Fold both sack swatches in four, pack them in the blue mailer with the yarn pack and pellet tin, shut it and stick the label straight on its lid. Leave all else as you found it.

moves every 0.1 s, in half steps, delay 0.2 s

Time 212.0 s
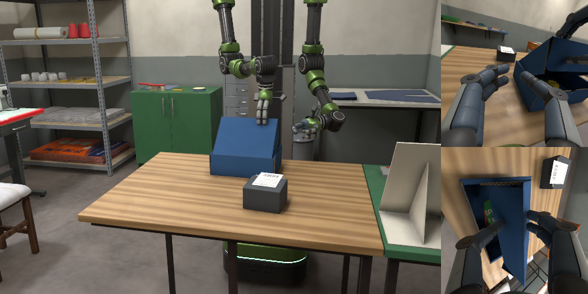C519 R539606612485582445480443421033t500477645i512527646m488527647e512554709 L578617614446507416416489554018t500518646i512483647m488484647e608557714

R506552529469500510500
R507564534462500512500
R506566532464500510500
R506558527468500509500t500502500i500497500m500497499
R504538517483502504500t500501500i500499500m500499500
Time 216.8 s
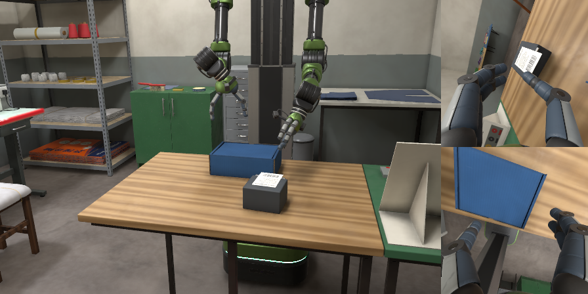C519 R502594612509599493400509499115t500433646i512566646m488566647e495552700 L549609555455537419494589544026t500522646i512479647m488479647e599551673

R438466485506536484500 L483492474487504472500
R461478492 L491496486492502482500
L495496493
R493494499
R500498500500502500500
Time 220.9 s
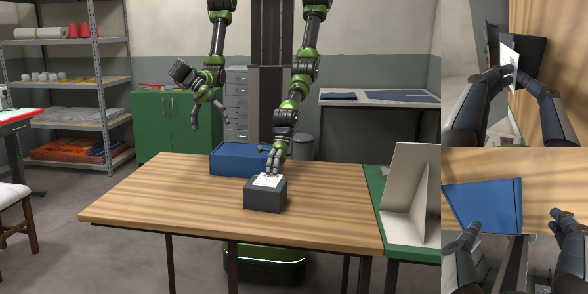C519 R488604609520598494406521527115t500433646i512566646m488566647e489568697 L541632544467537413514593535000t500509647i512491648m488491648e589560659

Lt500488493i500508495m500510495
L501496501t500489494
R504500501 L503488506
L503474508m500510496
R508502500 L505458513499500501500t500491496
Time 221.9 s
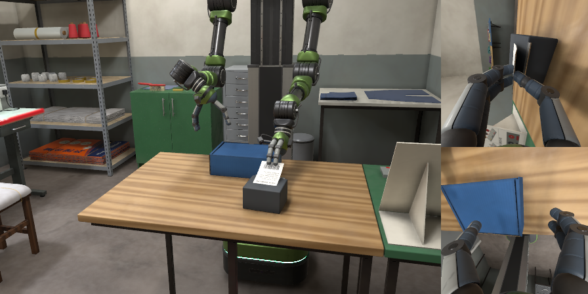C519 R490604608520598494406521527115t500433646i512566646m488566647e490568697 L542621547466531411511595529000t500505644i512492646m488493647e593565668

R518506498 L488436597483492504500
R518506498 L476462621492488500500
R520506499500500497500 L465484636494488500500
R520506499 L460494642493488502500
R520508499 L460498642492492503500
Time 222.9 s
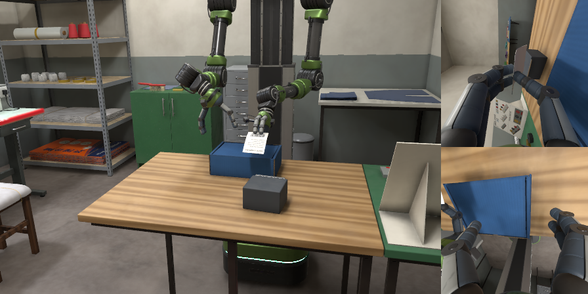C519 R496607607522597494406523527115t500433646i512566646m488566647e492568697 L532608591473514405503599514000t500505644i512492646m488493647e607575704

R513504501 L478496602501502501500
R511504499 L483502587503502497500
R511504499 L488506570505500494500
L491508554505500491500
R507502501 L496506534
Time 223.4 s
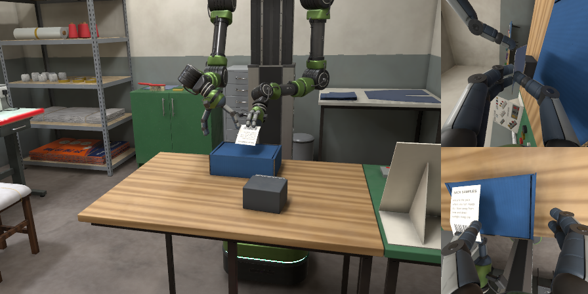C519 R499608606523597494407523527115t500433646i512566646m488566647e493568698 L527608611472514405502599514000t500505644i512492646m488493647e614575709

hold
L500500508501500499500
Lt500493497i500509496m500509496
hold
hold
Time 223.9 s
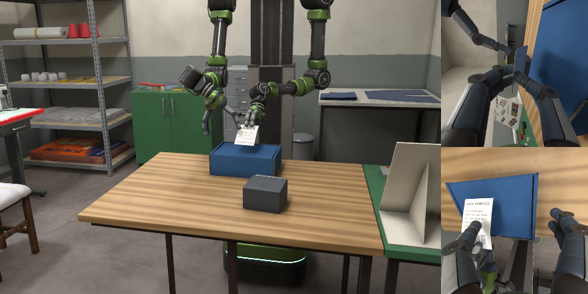C519 R499609606523597493407524527115t500433646i512566646m488566647e493568698 L527609615472517405505599516000t500505644i512492646m488493647e615575710

R501510501498500496500 L499512501500498500500t500490495i500510495m500511494
R504522501498500490500 L497528500t500483491i500517492m500518491
R504538501497500486500 L497544500503498500500t500478487i500520489m500521489
R504550501496500483500 L499552499507498498500m500521489
R506556500494500483500 L500550500518498495500i500520489
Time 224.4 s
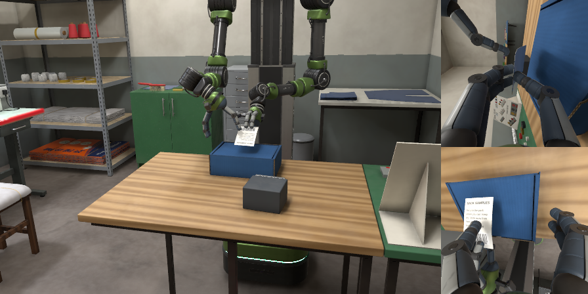C519 R500611606525597493407526527115t500433646i512566646m488566647e493568698 L526611615473517405505599516000t500505644i512493646m488494646e614575709

R506562500495500485500 L501542501528500493500
R506564500495498485500 L501532501536500490500
R504564501495498487500 L502526504543500488500
R504562501 L500520503545500487500
R503558503497500494500 L500516503546500488500
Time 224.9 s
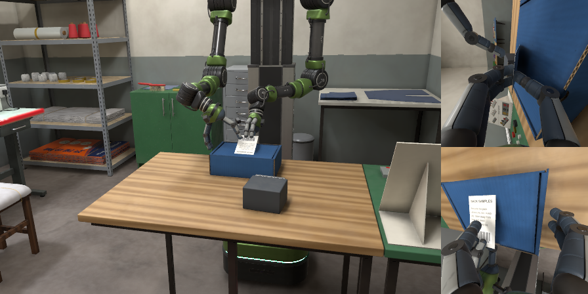C519 R501622606536593491410537525115t500433646i512566646m488566647e492568698 L526620615475532409509595531000t500505644i512493646m488494646e611575708

R501552501 L500514503540500488500
R501544501 L501510501535500491500
R501536501 L500508503
R503526503 Lt500484491i500515492m500516492
R502516504500500500500 L501500501t500494498i500505498m500506498
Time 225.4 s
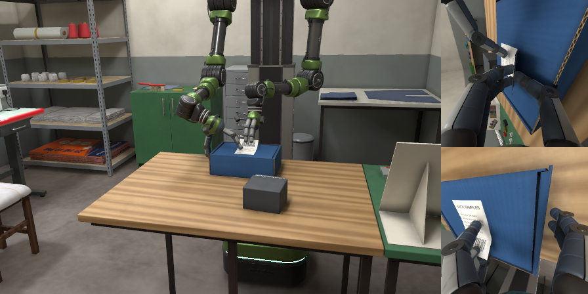C519 R501633606539591489412540524115t500433646i512566646m488566647e490567696 L526624615478557421516582555000t500505644i512493646m488494646e605575703

L500496500503500500500t500501500i500499500m500499500
R503508503 L500492497507500498500t500502500i500498500m500498500
Rt500504501 L498490493511500497500t500503500i500497500m500497500
Rt500505501 L498490493515500495500t500504500i500496500m500496500
Rt500506502 L498492496517500496500t500508500i500494500m500493500
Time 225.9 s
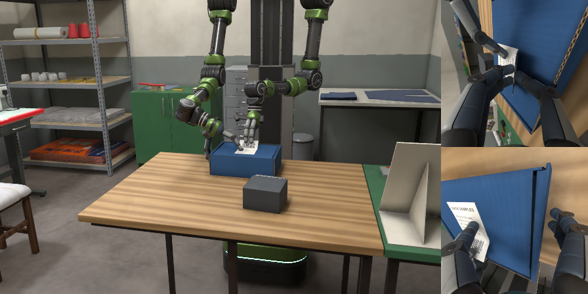C519 R501635606540591489412542524119t500430644i512566646m488566647e490567695 L526624615479562424517579559000t500508645i512491646m488492647e602575701

L502494507514500497500t500509500
Rt500507502 L506496517t500509501i500497501
Rt500507502 L508498527t500506500i500498501
Rt500508502 L510498533504500498500t500503500
Rt500509503 L512498538t500500499
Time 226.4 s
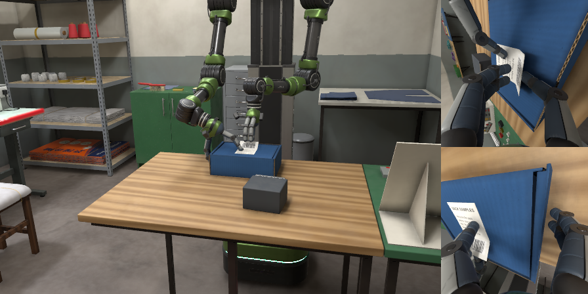C519 R501635606541591489413542524118t500430644i512566646m488566647e490567695 L526624615480568429518573565016t500519646i512486646m488486647e600574698

L513496539
Rt500510503 L513496545t500498499
Rt500511504 L517492550t500497499
L517486553500500500500t500496499
Rt500512504 L517478550497500500500
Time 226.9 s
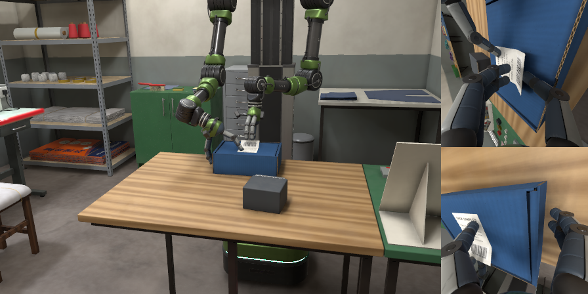C519 R501635606541591489412542523119t500429644i512566646m488566647e490567695 L528623622481569430519572566017t500520646i512485647m488485647e604575702

Rt500513504 L513480539t500496499
R500506500t500514504 Lt500496499
Rt500514503 Lt500497500
Rt500514503
Rt500514503
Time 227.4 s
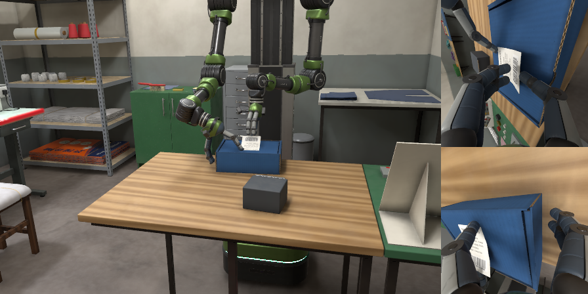C519 R502634606541590489412543523118t500431645i512566646m488566647e490567695 L530620629480568429519573566013t500515645i512485647m488485647e608575706

Rt500514503
L500498500
Rt500515503 Lt500501500
hold
hold
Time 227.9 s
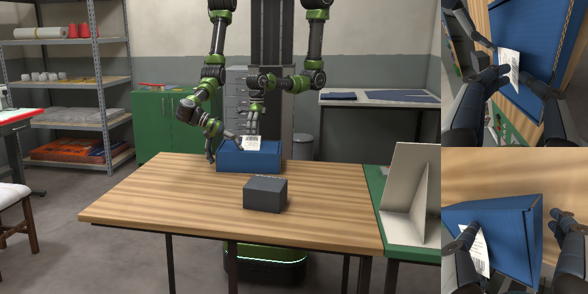C519 R502634606541590489413543523117t500432645i512566646m488566647e490567694 L530620629481568430519573566012t500515645i512485647m488485647e608575706

Lt500501500
Rt500515503
R497510500t500515504 Lt500501500
R497514500 L499502501
Rt500516504 L500504503
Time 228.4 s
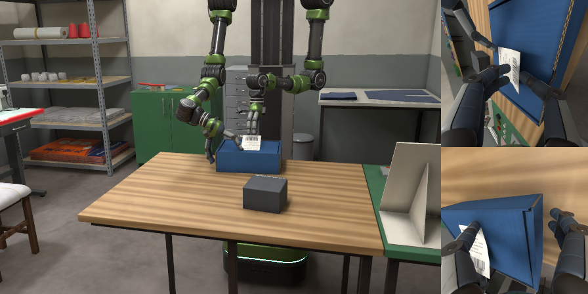C519 R502634606541590489413543523116t500432645i512566646m488566647e490567694 L530620629481568430519573566013t500516645i512485647m488485647e608575706

L500508508
R499512501 L502508513
L505508518
Rt500518504 L504504522
L505502524
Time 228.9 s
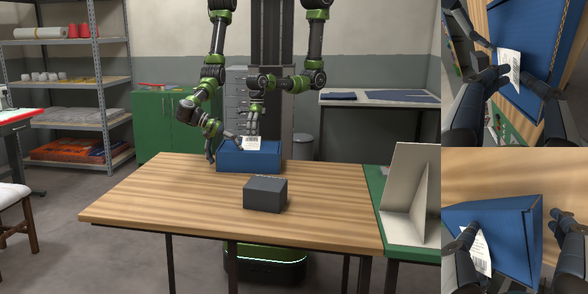C519 R502635606542590488413543523117t500431645i512566646m488566647e489566694 L530622630481568429519573566014t500516645i512485647m488485647e609575706

L504500522
Rt500519504 L504500520t500500501
hold
L500500508
Rt500519504
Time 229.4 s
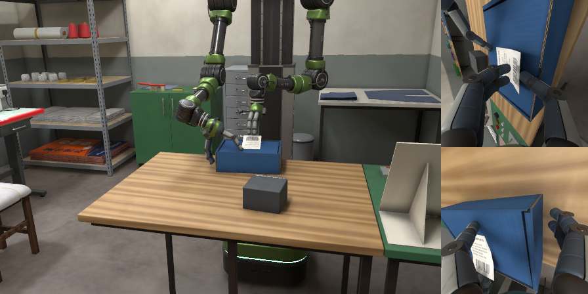C519 R502635606542590488413543523117t500431645i512566646m488566647e489566694 L531622634481568429519573566014t500517646i512485647m488485647e611575708

Rt500520504
Lt500500499
hold
Rt500520504 L500500500501500501500
R501500499505494507500 L503500500506498511500
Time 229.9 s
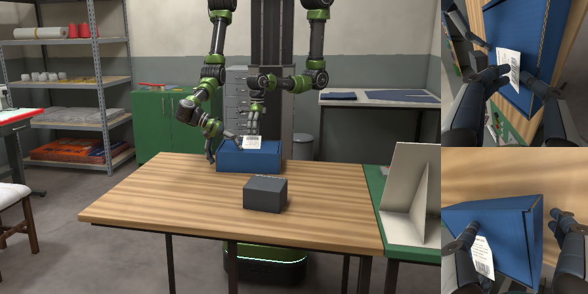C519 R502635606542590488413544523116t500432645i512566646m488566647e489566694 L531622634481568429519573566014t500516646i512485647m488485647e611575708

R504488496503484508500 L504502498517496523500
R509478511502482507500t500520504 L508502497526498537500
R514476535 L510502495536500546500
R520484559502494504500t500512502 L511502494541506553500
R523498573t500505501 L511502497544510559500
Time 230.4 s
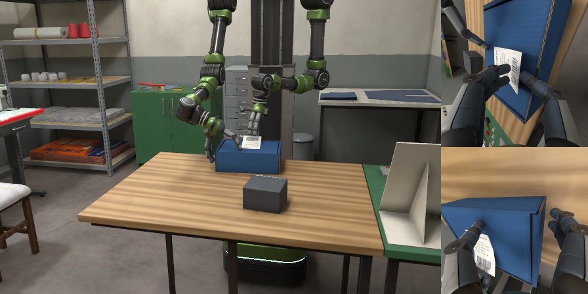C519 R502632605541591491411542517106t500442648i512566646m488566647e489565692 L532623634473572436509569572014t500516645i512485647m488485647e613575709

R521512563t500498500 L510502495544514559500t500499500
R515524543t500494499 L508504494544518559500t500501500i500504500m500503500
R510528522t500491498 L505506494541522556500t500496499i500504499m500504499
R505528510t500491498 L504508496541524553500t500488495i500510496m500510496
Rt500494499 L504510498538526551500t500480491i500514494m500514494
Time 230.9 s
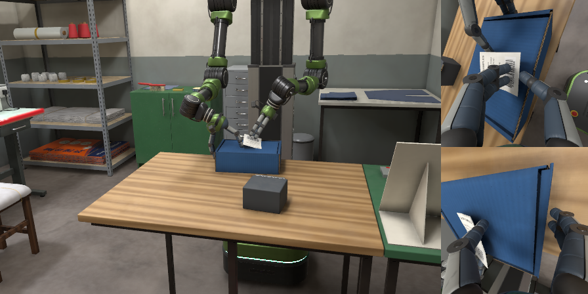C519 R506633616541591492410542516107t500441647i512566646m488566647e493570703 L533624634439570463494542590012t500516645i512488647m488487646e613575712

R503516506t500496499 L504512501536528546500t500486493i500510495m500510495
Rt500498500 L503514506530528541500t500492496i500504498m500508497
L500518506527526536500t500498499i500499500m500505499
Rt500500501 L499518507522522526500i500498501
L496518507518516519500t500501500i500495502m500503500
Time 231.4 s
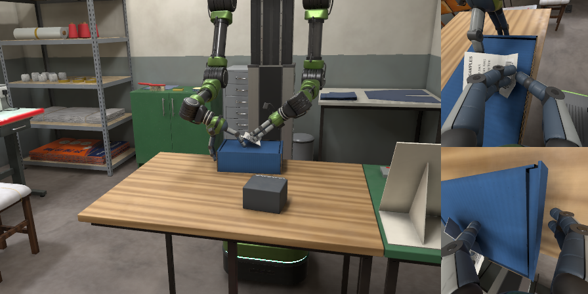C519 R506635616542590492411543516117t500432645i512566646m488566647e493570703 L533624634415552489501521598003t500511643i512494643m488486645e608575702

hold
Rt500503501 L497504503506506505500i500498501m500502500
Rt500505501 L500502506t500502501i500497501m500499501
Rt500506502 L502502507t500507502i500493501m500494502
Rt500506502 L502504510t500510502i500489501m500491501
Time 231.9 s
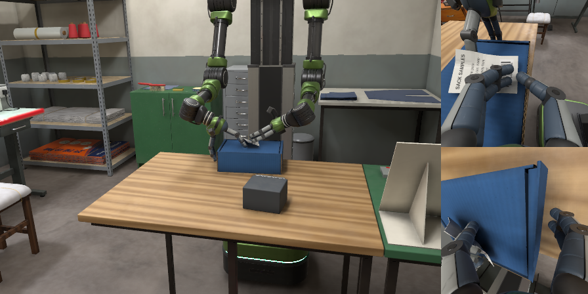C519 R505635616542590492411543516119t500429645i512566646m488566647e493570703 L532626635411545499506514599005t500511643i512490645m488489645e607575697

Rt500506502 L502504510m500491501
Rt500507502 L501504511t500506501m500491501
L502504510m500492502
Rt500507502 L502504510m500492501
Rt500508502 L502504510m500494501
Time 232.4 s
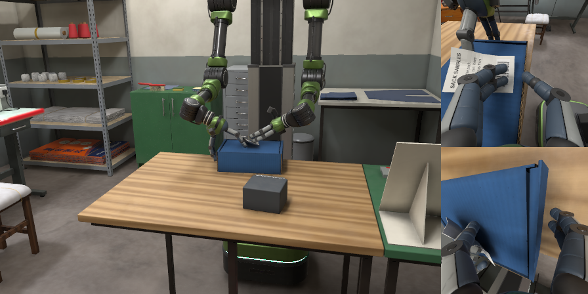C519 R506635616542590492411543516118t500431645i512566646m488566647e493570703 L532626636411545500507514599024t500521645i512480646m488481646e607575697

Lm500495501
hold
Rt500508503 Lm500498501
Lm500499501
Rt500509503 Lm500500501
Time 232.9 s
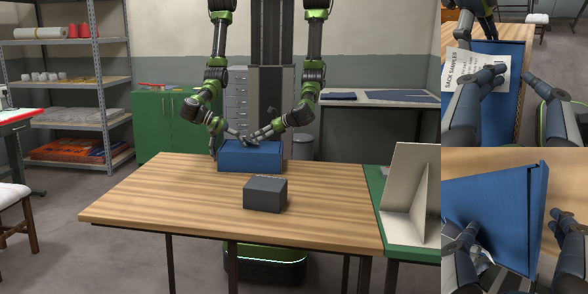C519 R506635616542590492411543516117t500431645i512566646m488566647e493570703 L533626637410545500507514599028t500522646i512479646m488476647e607575698

Lm500501501
L500502503m500502501
Rt500510502 L500496503m500503500
L500488503m500503500
L502478504m500504499
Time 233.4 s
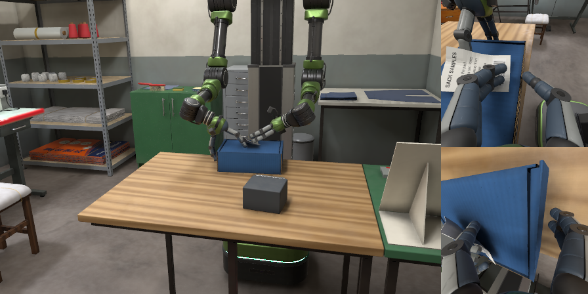C519 R506635616542590492411543516117t500431645i512566646m488566647e493570703 L533626637410545500507514599027t500522646i512479646m488476648e607575698

Rt500510503 L505468507m500502499
L509464511
Rt500510503 L510466512
L509474511
hold
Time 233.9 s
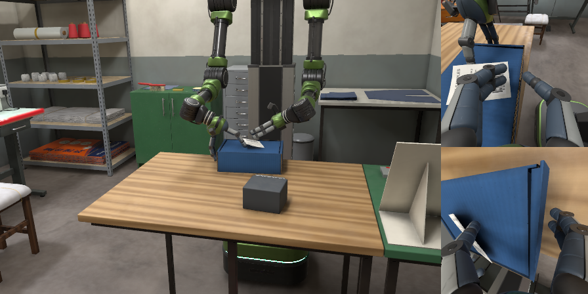C519 R506635616542590492411543516116t500432645i512566646m488566647e493570703 L534621638411545500507514599026t500522646i512479646m488479647e608575701

Rt500511503
hold
hold
R504498504 L501500496500492497500t500503500i500496500m500496500
R506488505t500511503 L499502489501484496500t500512500i500488500m500488500
R495478506t500511503 L501502482502476491500t500520500i500480500m500480500
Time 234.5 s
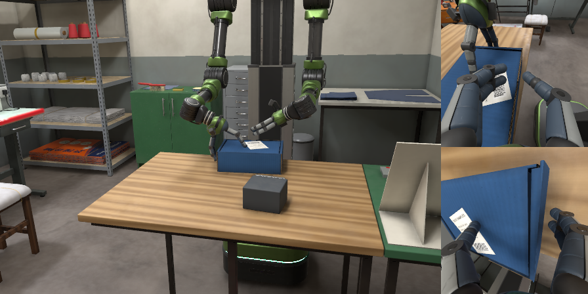C519 R506635616542590492411543516116t500432645i512566646m488566647e493570703 L534619639411545500507514599026t500522646i512479646m488479647e608575702

R478476510 L500504479504470490500
R461482513t500506501 L500504476504466490500
R455492513t500499500 L499504475504464490500i500495500m500495500
R462506512t500492498 L499504475502464491500
R473518508t500491498 L499502475501464490500
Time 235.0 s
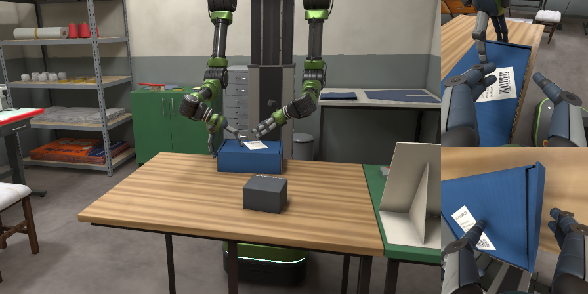C519 R503631617540591493410541516106t500443648i512566646m488566647e492571704 L534620635415550486491512599065t500542646i512460646m488460647e610575707

R486526506t500493498 L499502472502464489500
R494524503 L500502473502462489500
R499518501 L499504472504462490500
L499504472502462491500
L499506472504464490500
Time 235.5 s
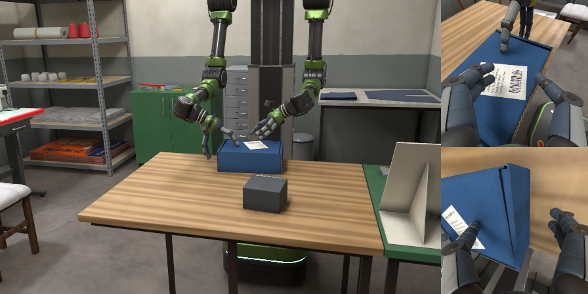C519 R498634618541591493410541516117t500431645i512566646m488566647e491570703 L534621629424557467468511594066t500542646i512459646m488459647e611575711

L500506473504464490500
Rt500504501 L499516477502470491500
Rt500505502 L501526482501476493500
Rt500506502 L499530489
L501526496
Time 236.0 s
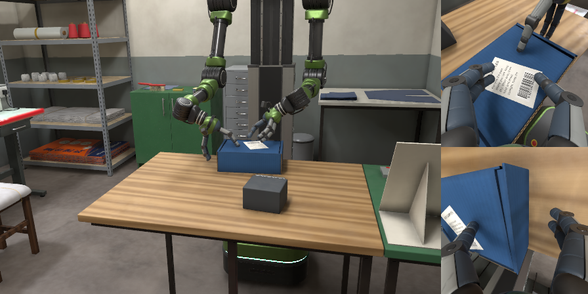C519 R498635618542591492411542516119t500430644i512566646m488566647e490570703 L534623623438562453448512585066t500542646i512459646m488459647e612575713

Rt500507502 L501518499500496500500
hold
Rt500508502 L501510499500502500500
L500508497500508497500
L497508494500514497500
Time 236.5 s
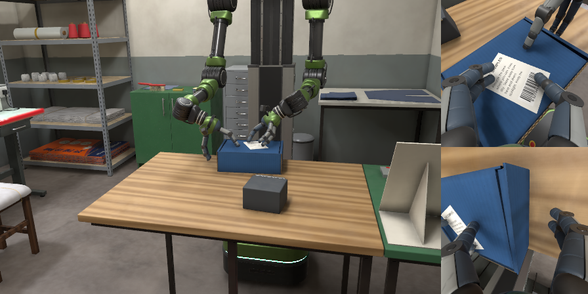C519 R498635618542591492411542516118t500431645i512566646m488566647e490570703 L534626622440563450444512582067t500543645i512459646m488459647e612575713

Rt500508503 L497508492500520497500
L495508490499526499500m500499500
Rt500509503 L495508487499530499500
L494508486499532499500
L492508485500534497500
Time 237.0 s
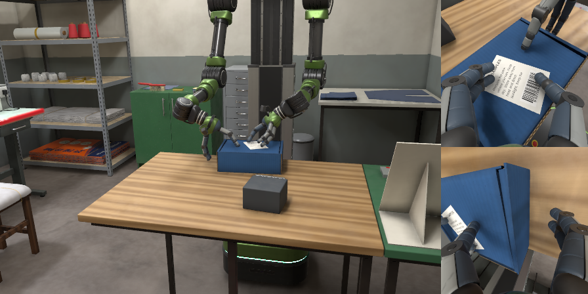C519 R498635618542590492411543516117t500431645i512566646m488566647e490570703 L533626621436563456452512587067t500543645i512459646m488458647e611575709

Rt500509503 L491508486498534496500
Rt500510503 L492508488498532496500
L494508489497526497500t500497500
L497508492499520499500t500498500m500501500
L500510494t500494500i500503500m500504500
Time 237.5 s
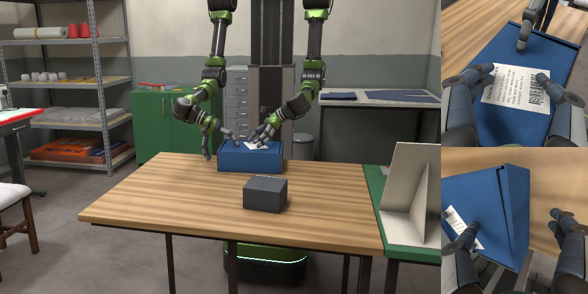C519 R498635618542590492411543516117t500432645i512566646m488566647e490570703 L531626619427563472473512596070t500545645i512459646m488458647e606575696

Rt500511502 Lt500491500i500506500m500506500
hold
Li500503500
Lt500496500i500499500m500503500
R500508503t500510503 Lt500498500i500497500m500502500
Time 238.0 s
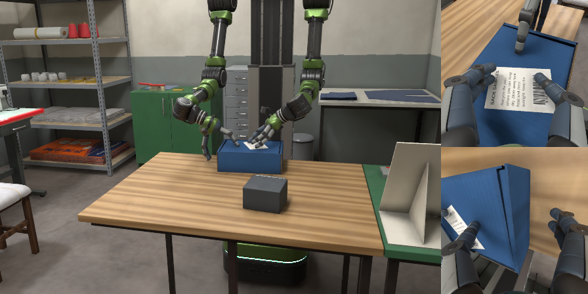C519 R498635618542590492411543516116t500433645i512566646m488566647e490570702 L531626618425562476479512597062t500541645i512464646m488460646e605574694

L500508500t500499500m500501500
L500506500i500497500
Rt500511503 L500504500t500500501m500500501
L500502503i500498500m500499500
L500500503
L499500501499504499500
L497500500499506499500t500501500
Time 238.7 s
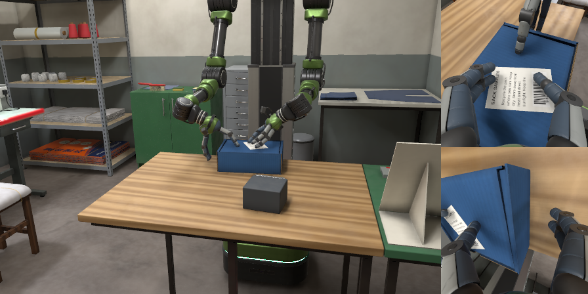C519 R498635618542590492411543516116t500432645i512566646m488566647e490570703 L531626618426563476479512597064t500541646i512460646m488460647e605574693

L496500499499510499500t500502499i500499500m500499500
L496500499499514499500
L494500500500516500500t500502499
Rt500512503 L494500500500518500500t500502500i500499500
L494500500500518500500
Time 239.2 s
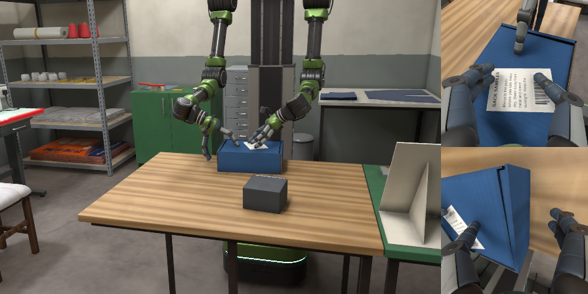C519 R498635618542590492411543515116t500432645i512566646m488566647e490570703 L530626617425563480485513598066t500542645i512459646m488459646e604574692

L496500499500516500500
L497500500
hold
hold
hold
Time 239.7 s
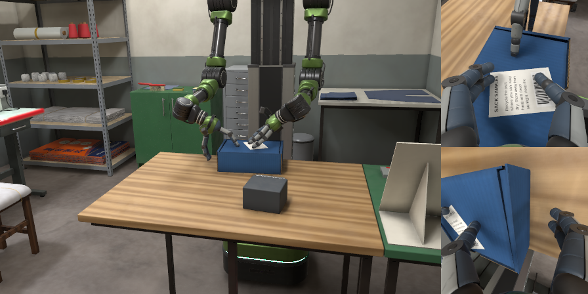C519 R498635618542590492411543515116t500432645i512566646m488566647e490570703 L529626617423563488495512599067t500543645i512459646m488459646e602573687

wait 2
Lt500500501
Rt500513504
hold
L499502501
hold
Rt500512503
hold
Rt500512502 L500500500497502500500t500497499i500504500m500504500
L503488500495506506500t500489499i500512500m500512500
L507476498488514513500t500488499i500512500
L515470495474530517500t500488500i500512500m500512500
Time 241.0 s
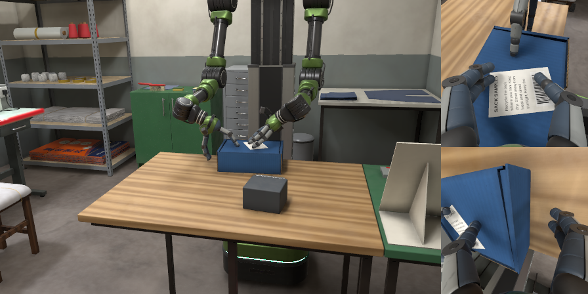C519 R498634618542590492411543515115t500433646i512566646m488566647e490570703 L529626618423563489496513599061t500540645i512462646m488462646e602573686

L524476492458546519500t500492500
L529482489447556517500t500493499i500505499m500505499
L532486489441562514500t500498500i500503500m500502500
L532488489441564506500t500496499i500504499m500503499
L531490490440564494500t500487496i500511497m500511497
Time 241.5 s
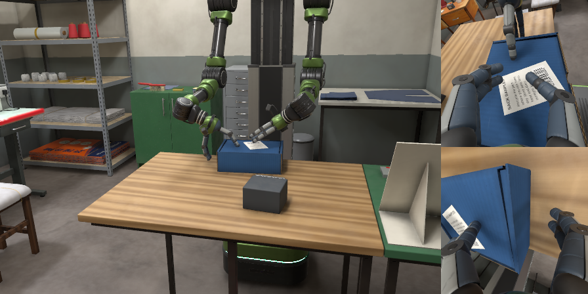C519 R498635618542590492411543515115t500433645i512566646m488566647e490570703 L533621616414551497520538590035t500526645i512474646m488474646e603572683

L528492490440564480500t500499500i500501500m500501500
L525494490439562472500t500492498i500506499m500506499
L524494492439560466500t500505503i500497502m500497502
L524494492440558465500t500497500i500502500m500502500
L525494493440558465500t500505502i500497501m500498501
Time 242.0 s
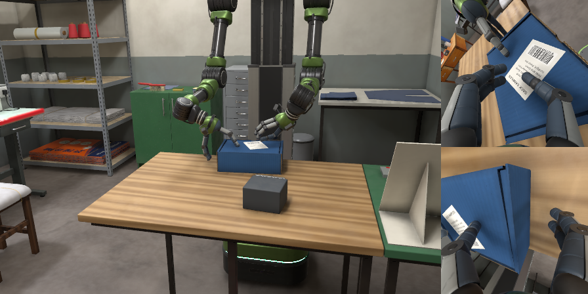C519 R498635618542590492411543515115t500433645i512566646m488566647e490570703 L539620614422562510557563553022t500519643i512480645m488479645e601571681

L525496493440556465500
L522504493443552467500m500498501
L518514495450546471500
L511524497464532480500
L504530498
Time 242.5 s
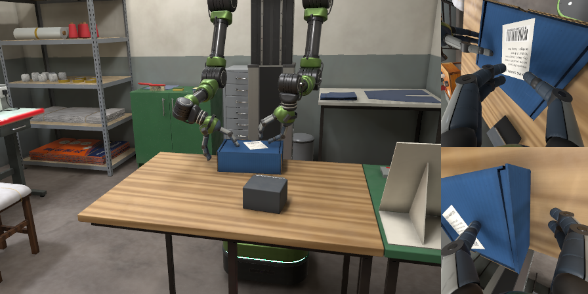C519 R498635618542590492411543515115t500433645i512566646m488566647e490570703 L544620613440579509580560508029t500524645i512478646m488478646e599572684

L497524497491508495500
L493516499
L487508499
L483506498
Rt500511503 L481504497t500503501
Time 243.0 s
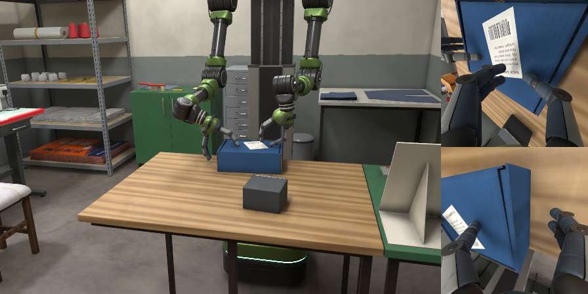C519 R499634618542590492411543516115t500433645i512566646m488566647e490570703 L544624612447584505584554491027t500522644i512478646m488477647e599572687

L481504497t500504502
L483504495t500505502
L483504495t500506502
L481506494
L480506492t500505502
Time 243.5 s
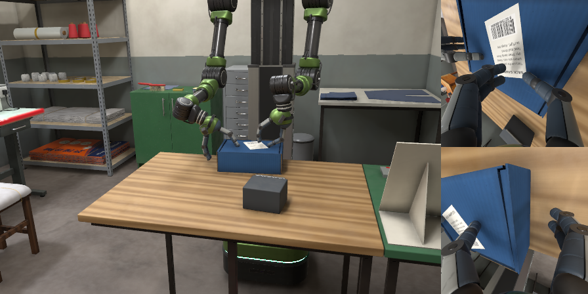C519 R498634618542590492411543516115t500433646i512566646m488566647e490570703 L542624611447585505584553491028t500523645i512478646m488477647e598572685

R502510504503498506500
hold
Rt500509502
hold
Rt500508502 Lt500503502
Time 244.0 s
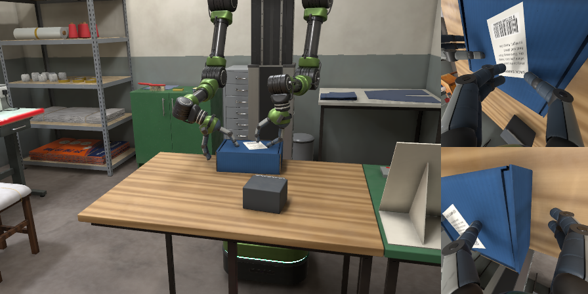C519 R498634618542590492411543516113t500435646i512566646m488566647e490570702 L540624610448585505585553492030t500525645i512478646m488477647e597571684

R502512504
Rt500507502
hold
Rt500506502 L493508499500500506500
L494506500500500508500
L497502500501500514500
Rt500506501 L500498500502500518500
L501496501502500521500
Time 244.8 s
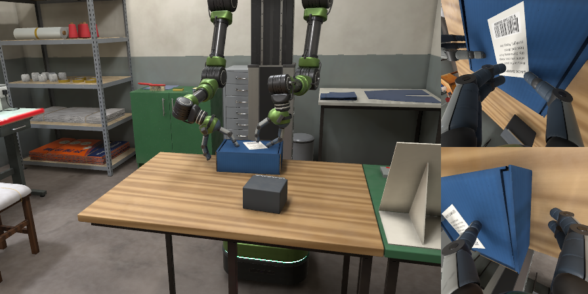C519 R498634618542590492411543516115t500434646i512566646m488566647e490570702 L540623610446584505584554492030t500525646i512478646m488477647e597572684

L503494500501500523500t500502501
L504492501501500523500t500501501
L503492500502500521500
L503492500502500515500t500499500
Lt500497499
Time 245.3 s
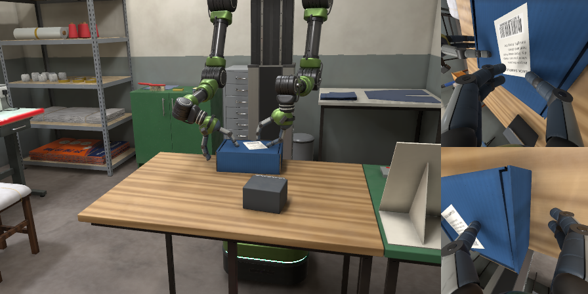C519 R498635618542591493411543515116t500433645i512566646m488566647e490570702 L541622610436576506576565492033t500528647i512478646m488477647e600573686

L500496500500500506500t500496499
Lt500495498
hold
Rt500507502 Lt500495498
hold
